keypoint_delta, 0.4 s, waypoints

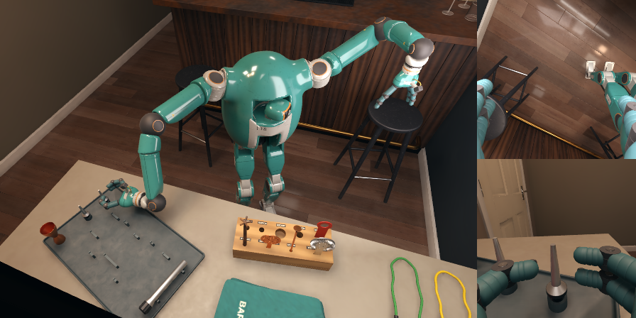R -552 958 654, -96 6 26, 26 1 97, 33, tips 0 -25 130, 12 24 131, -12 25 131. L 633 740 939, 0 100 0, -98 0 -19, 126, tips 0 75 145, 12 -74 147, -12 -74 147. Base. Camera 1048, -1 76 65, 100 1 0

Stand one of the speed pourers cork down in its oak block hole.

R472520506502501507498501491t500504500i500496500m500495500 L500500500 B500500500
